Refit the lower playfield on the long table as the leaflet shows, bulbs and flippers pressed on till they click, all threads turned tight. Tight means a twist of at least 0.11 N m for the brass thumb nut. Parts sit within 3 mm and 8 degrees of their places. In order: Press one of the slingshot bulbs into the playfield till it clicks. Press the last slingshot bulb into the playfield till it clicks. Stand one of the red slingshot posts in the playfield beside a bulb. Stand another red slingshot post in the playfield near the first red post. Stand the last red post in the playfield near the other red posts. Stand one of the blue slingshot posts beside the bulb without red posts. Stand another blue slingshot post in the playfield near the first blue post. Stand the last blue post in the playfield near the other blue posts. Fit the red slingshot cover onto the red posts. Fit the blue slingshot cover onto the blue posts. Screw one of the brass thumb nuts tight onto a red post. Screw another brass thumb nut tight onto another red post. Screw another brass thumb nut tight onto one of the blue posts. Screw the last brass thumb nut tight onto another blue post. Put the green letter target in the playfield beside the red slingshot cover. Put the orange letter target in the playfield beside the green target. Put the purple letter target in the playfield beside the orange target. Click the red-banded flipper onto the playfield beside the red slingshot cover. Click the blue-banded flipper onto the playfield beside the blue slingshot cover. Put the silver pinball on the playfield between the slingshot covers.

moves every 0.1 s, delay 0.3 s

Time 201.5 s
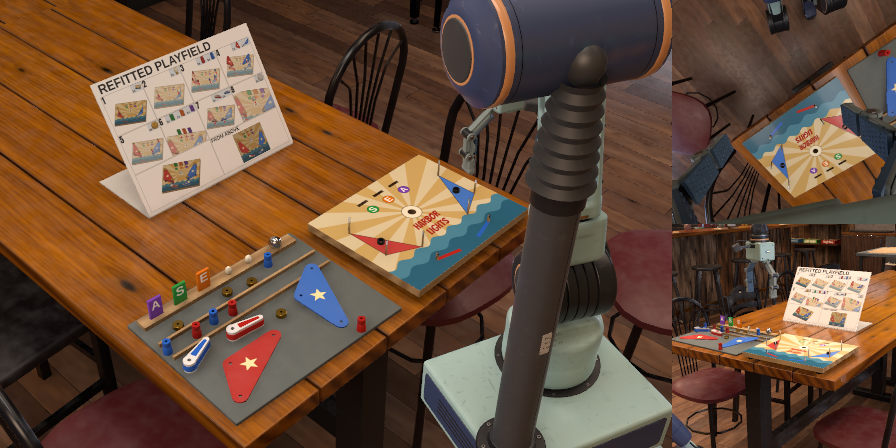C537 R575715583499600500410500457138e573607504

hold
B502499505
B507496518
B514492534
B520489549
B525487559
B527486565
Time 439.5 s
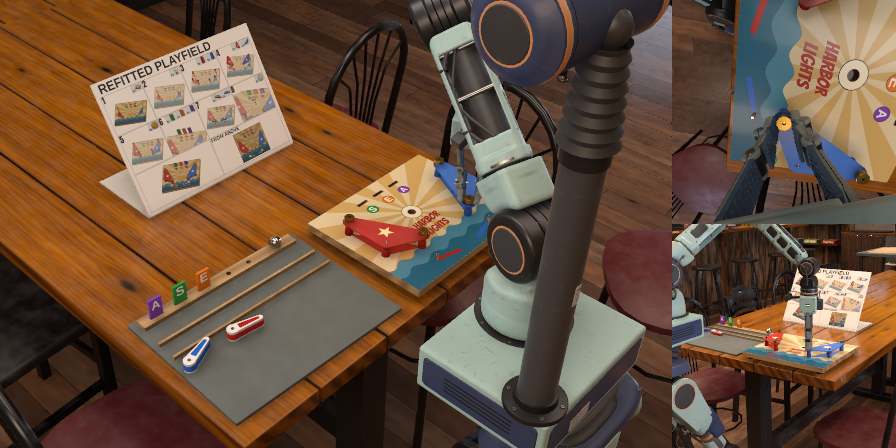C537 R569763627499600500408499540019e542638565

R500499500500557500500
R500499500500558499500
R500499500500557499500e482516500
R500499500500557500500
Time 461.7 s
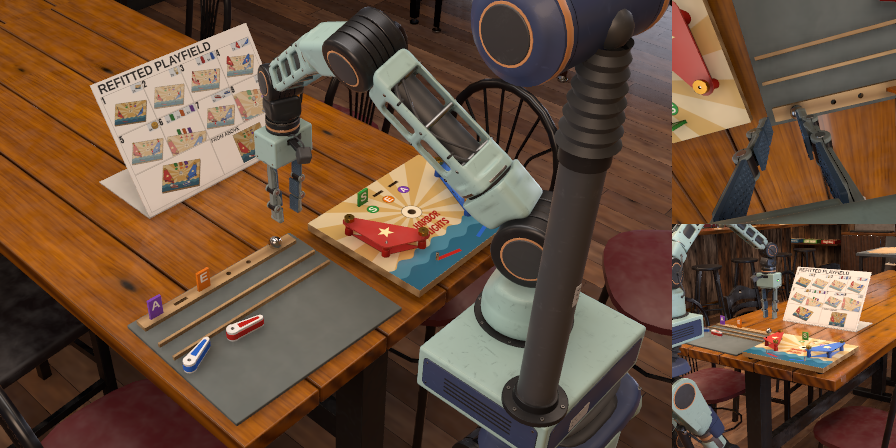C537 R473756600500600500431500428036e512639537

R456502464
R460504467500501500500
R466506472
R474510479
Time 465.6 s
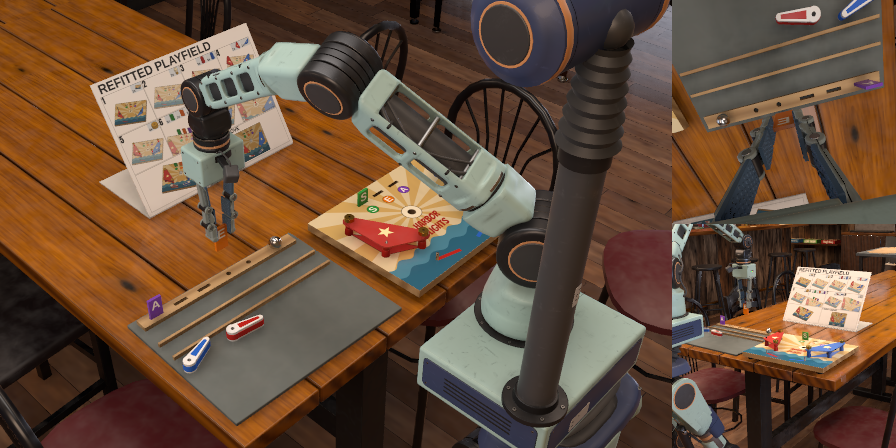C537 R449748580499600500430499429026e504640523

R547500540500499499500
R547501540
R546501539
R546500539e514502523
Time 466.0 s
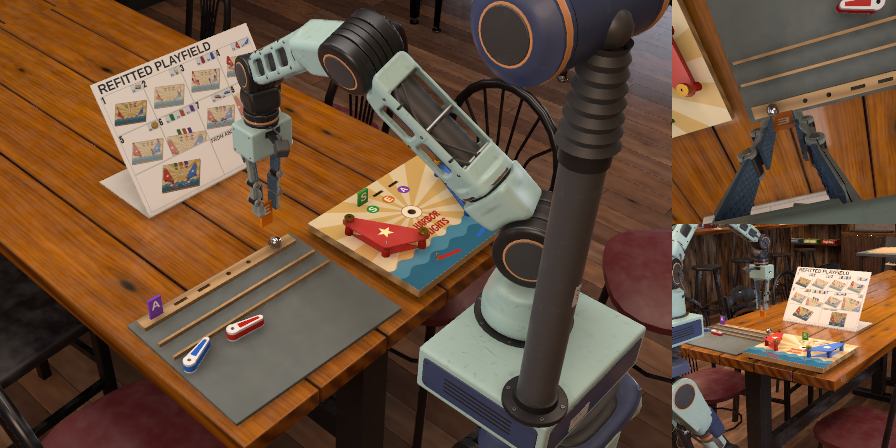C537 R469748598499600500430499429026e511636533

R546500540501499500500e514505524
R546501540
R546501540
R545504539
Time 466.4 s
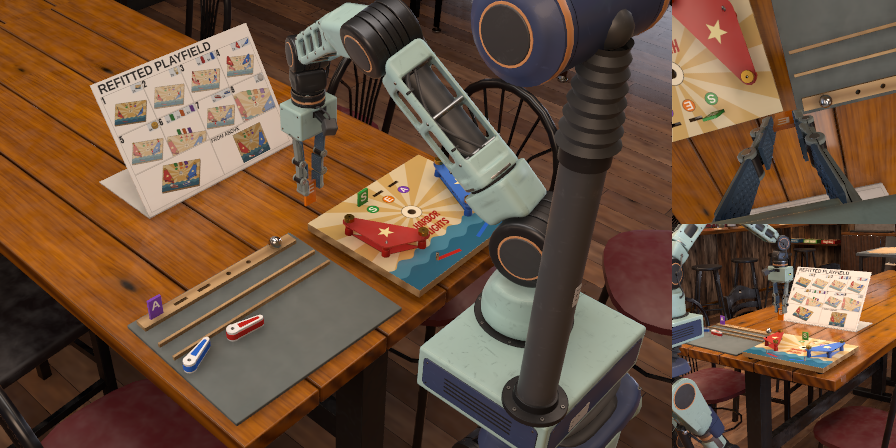C537 R490748616500600499431499428026e518636544

R541508535
R534514529
R525519522500499500500
R516522514
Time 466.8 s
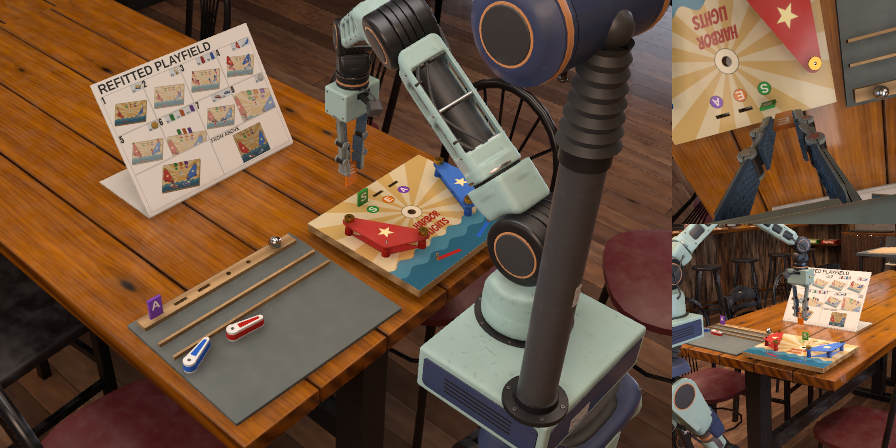C537 R510749634499600500431499427026e526640557

R508521507
R502515503
R501510501
hold
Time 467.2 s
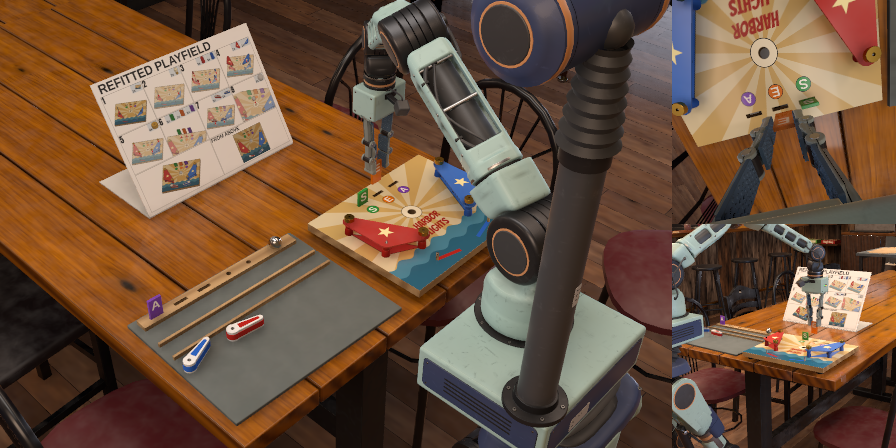C537 R521757644499600499432499427026e531648566

hold
hold
R500501500
R500503500
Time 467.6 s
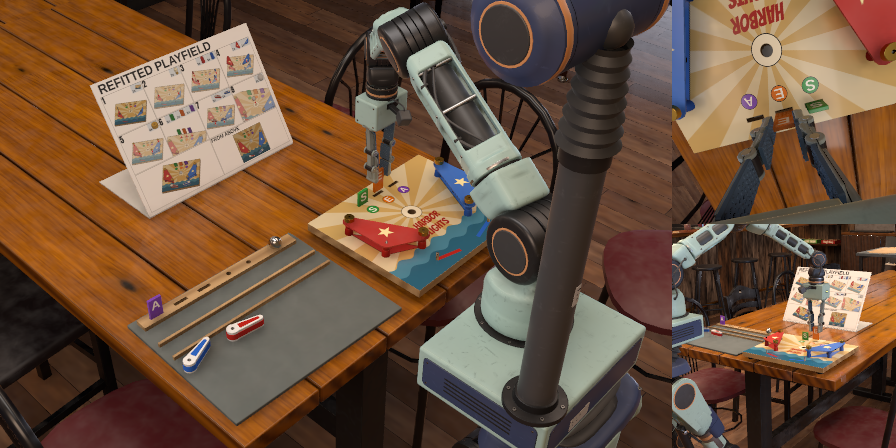C537 R522762645499600500432499427026e531650568

R500505500
R500505500e496504500
R500505500
R500504500
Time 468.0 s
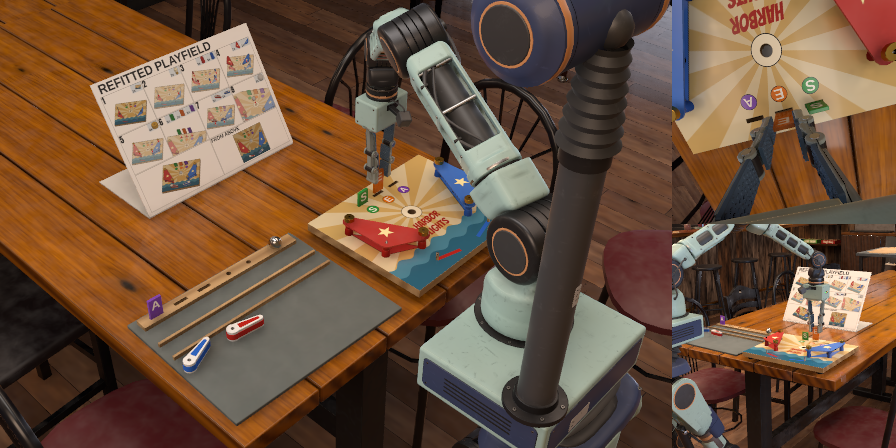C537 R522762645499600500432499427026e531650568

R500503500
R499503500
hold
hold
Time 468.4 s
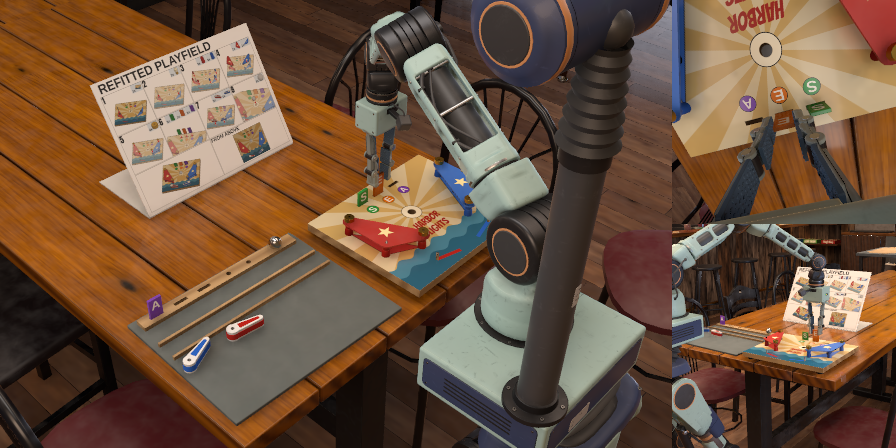C537 R522764645499600500432499427026e530652568

hold
hold
R500504500
R500508500
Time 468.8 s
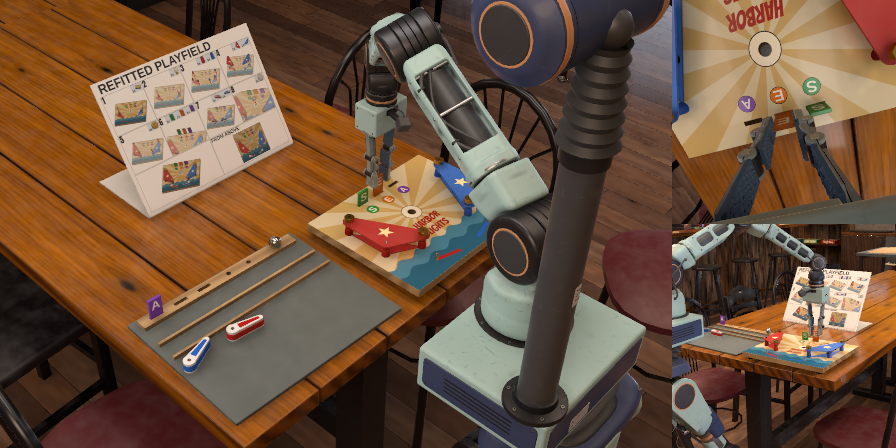C537 R522765645499600500432499427026e530652569

R500508500
R500506500
hold
R500501500500500500510
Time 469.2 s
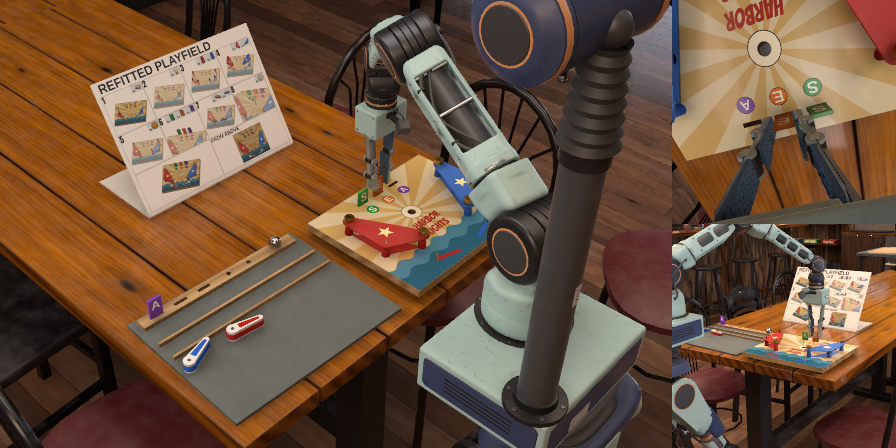C537 R522767645499600500432499427026e530653569

R500500500500500500509
hold
hold
hold
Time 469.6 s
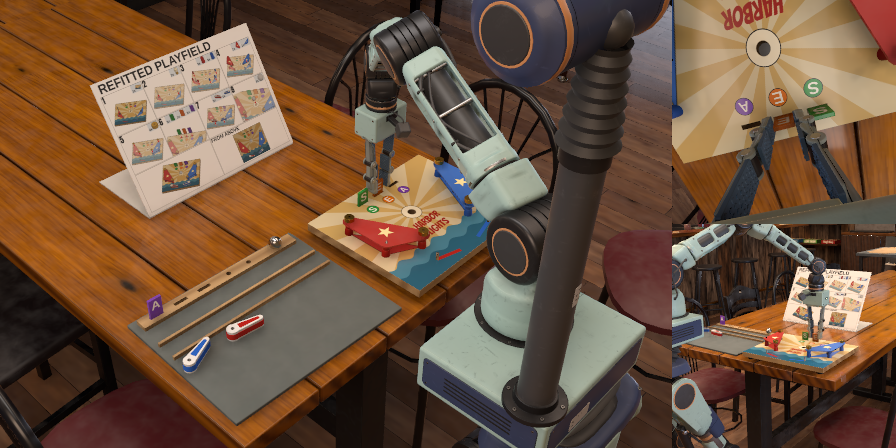C537 R522768645499600500432499427032e530654569

hold
hold
R501493500
R500485499
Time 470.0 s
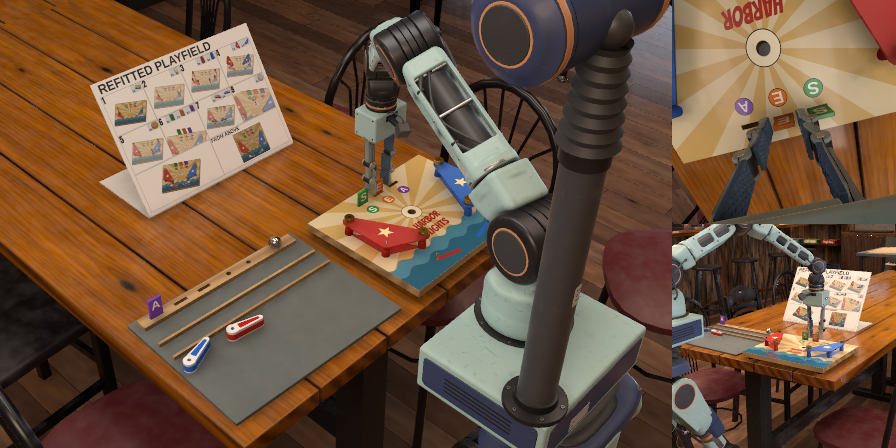C537 R522768645499600500432499427036e530654569

R495478495
R487476489
R474480478
R462487467
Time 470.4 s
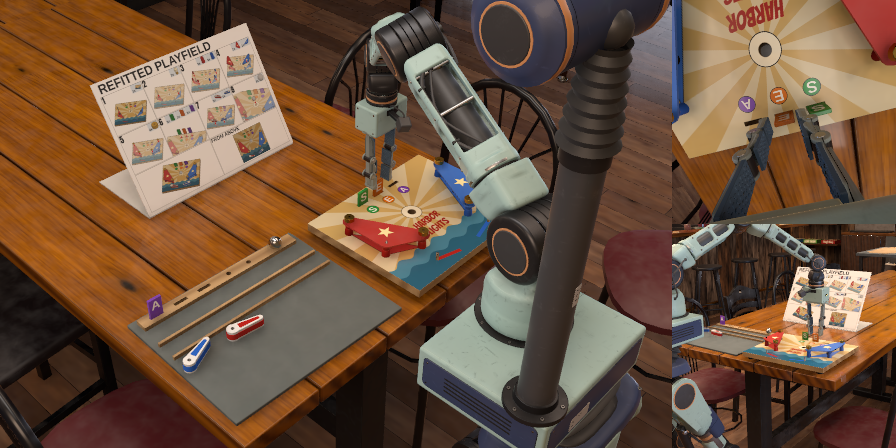C537 R522764644499600500432499427036e530652569

R455494461500501499500
R453498459e476489469
R453500459e477492470
R453500459e480494471
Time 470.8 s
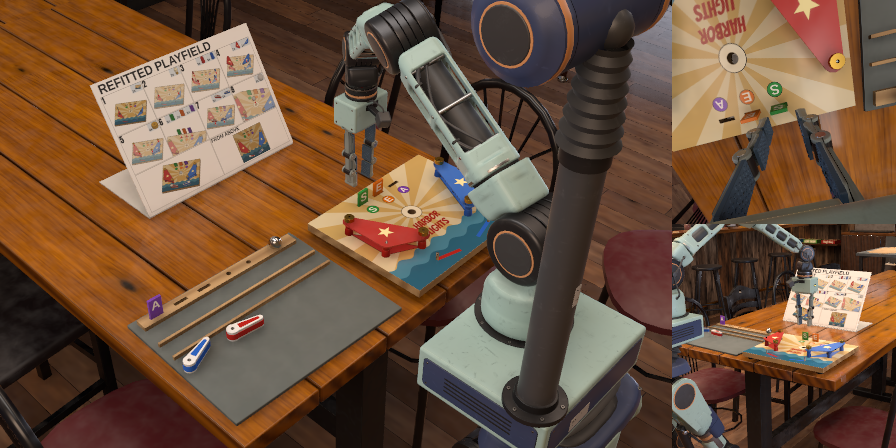C537 R509756633499600500432500427036e526644560

R453500458e482496471
R453500458500501501500e483497472
R452499459
R453500459
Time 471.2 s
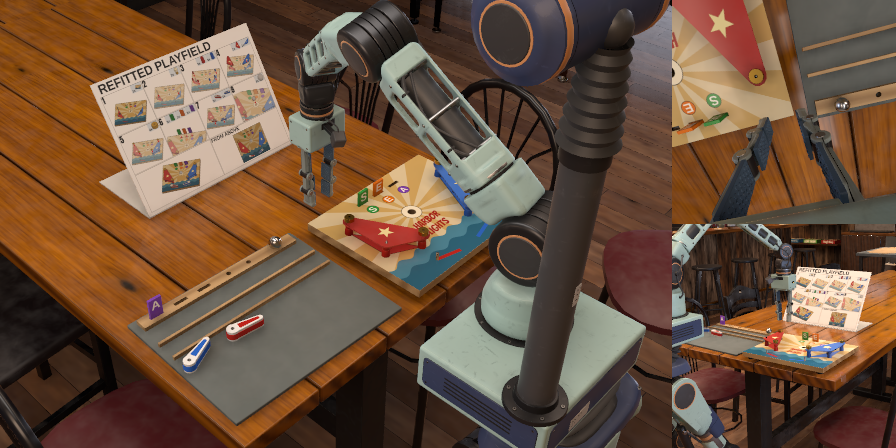C537 R488756614500600500431500427036e516640546

R453500459
R453500459
R453500459500501500500
R454500459e483511476
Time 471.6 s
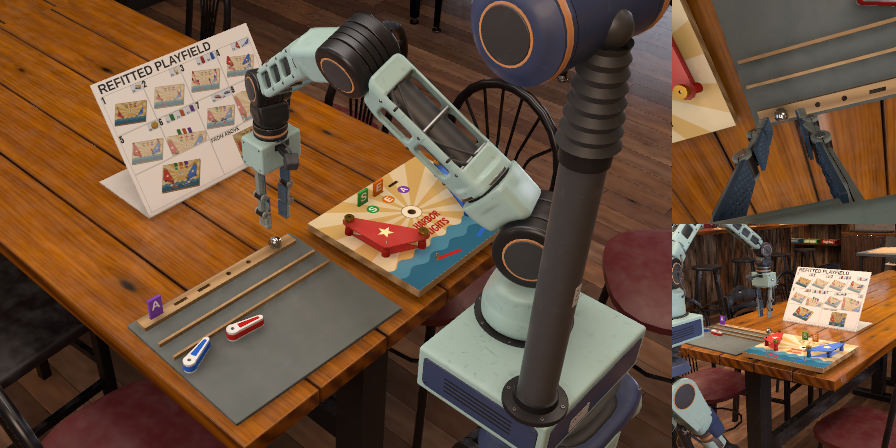C537 R468756595499600500431500428036e509639534

R453500458e483513476
R453500460e484515479
R454501460
R458502463
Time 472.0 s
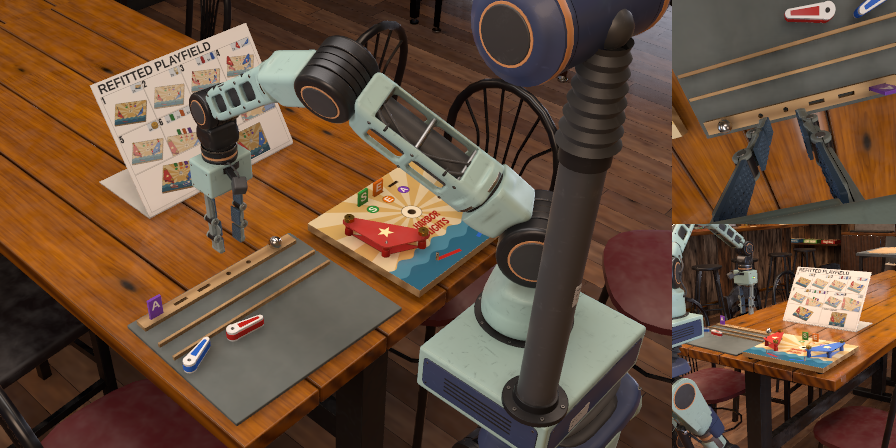C537 R447756577500600501430500429036e502643523

R462504467500501501500
R468506473
R476509479
R483512485
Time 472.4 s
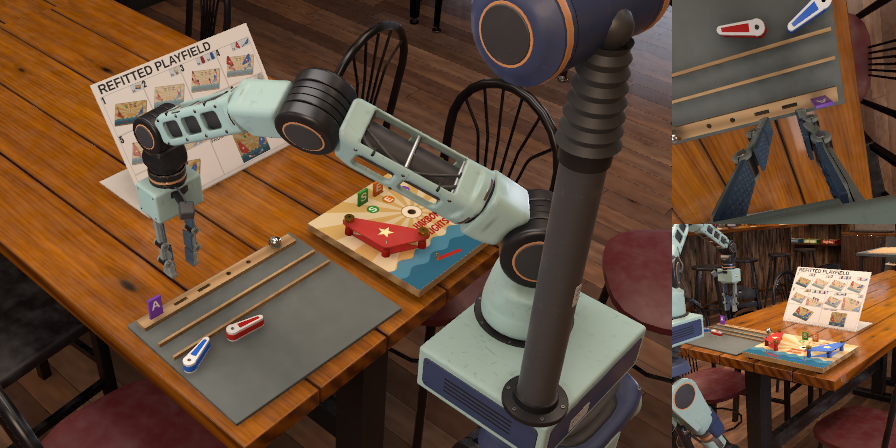C537 R428756559500600500430500429036e495650514

R491511493
R496509498
hold
R500501500
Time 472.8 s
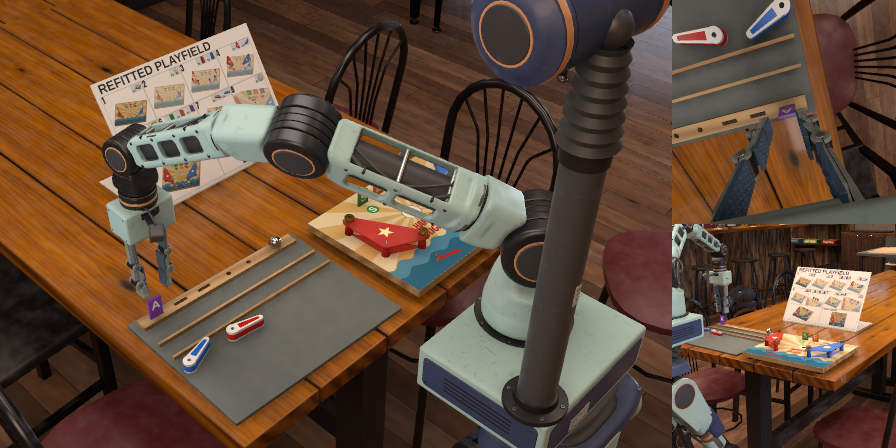C537 R419761551500600501429500429036e491658511

hold
hold
R500505500
R500511499
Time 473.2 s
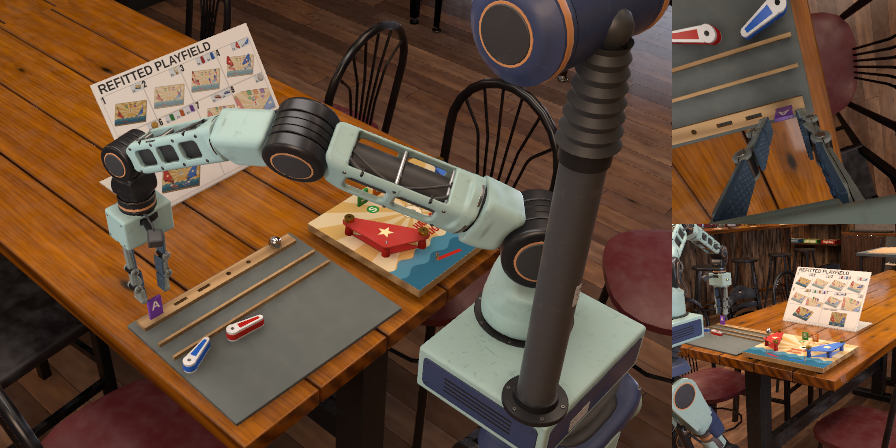C537 R418762550499600500429500429036e490660511

R501514499
R501514500
R500511501
R499507501
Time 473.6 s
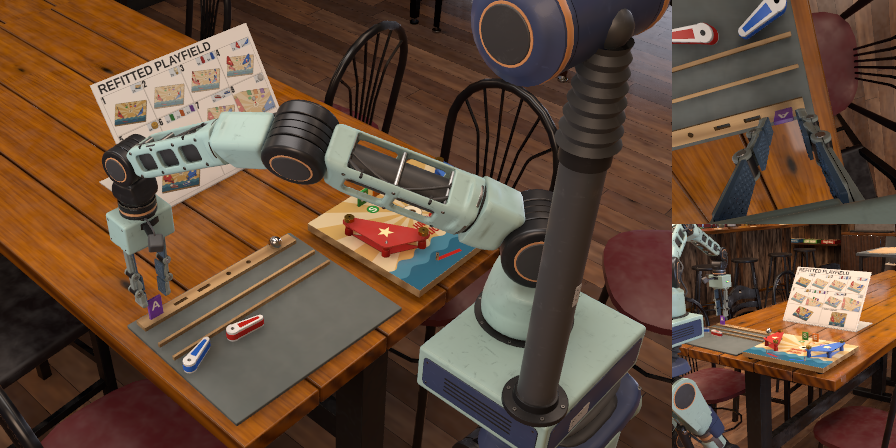C537 R418765550499600500429500429036e490661512

R500503500
hold
hold
hold
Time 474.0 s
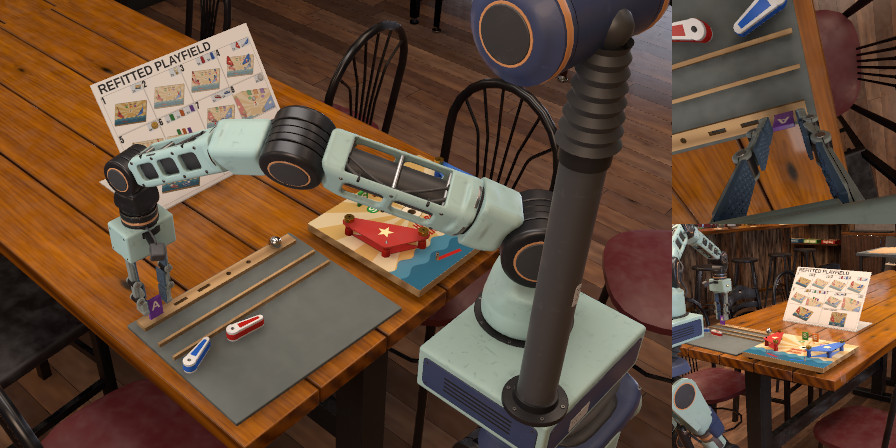C537 R418770550499600500429500429036e489663512

R500500500500500500483
hold
hold
hold
hold
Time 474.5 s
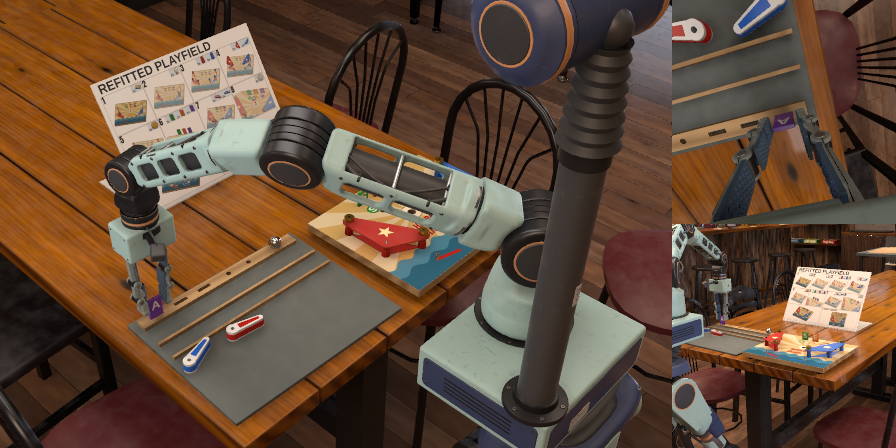C537 R418770550499600500429500429032e489663512

hold
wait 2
R500492500
R500482500
R503468502e505484497
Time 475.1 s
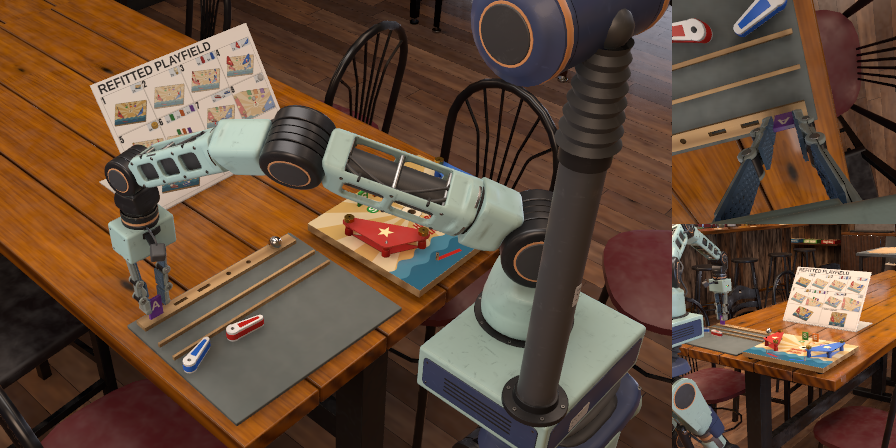C537 R418770550499600500429500429026e489663512

R508458507e509477498
R519460517e514471503
R533470529e516470509
R542483537499500499500e517474514
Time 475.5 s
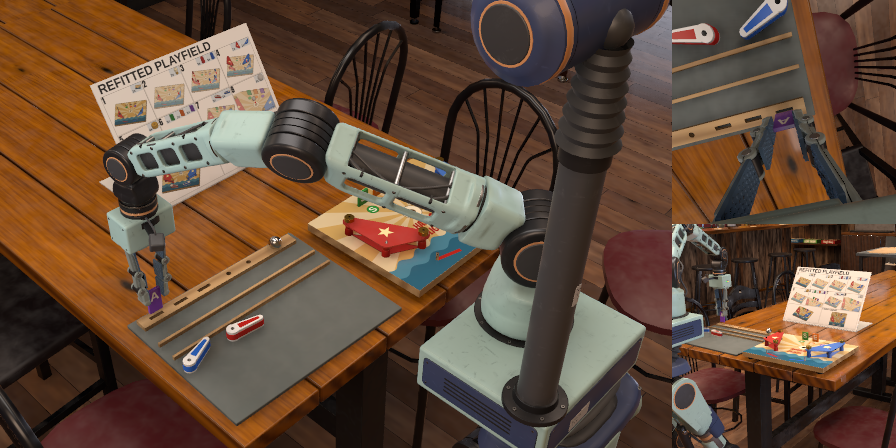C537 R419762551499600500429500429026e491659511

R547493542499499499500e517478517
R548499543
R549500544
R548500543
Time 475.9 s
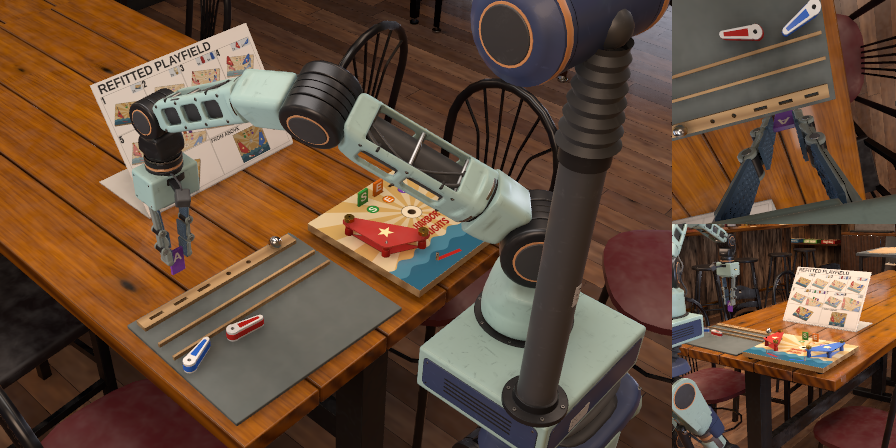C537 R431748562499600500429499429026e498646514

R548500543
R548500543
R548501543500499499500e514496522
R548500543e514499523
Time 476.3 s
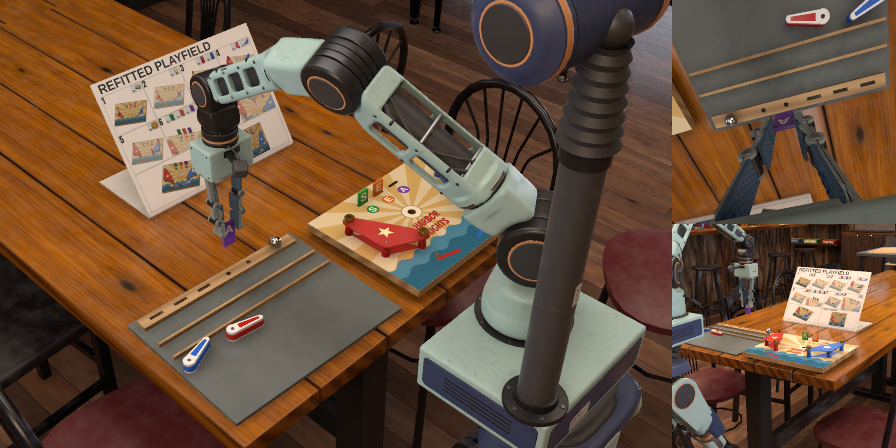C537 R453748582499600499430499429026e505639524

R548500543e515500525
R549500543e516501526
R548501543501499500500e517503527
R548501543e517505528
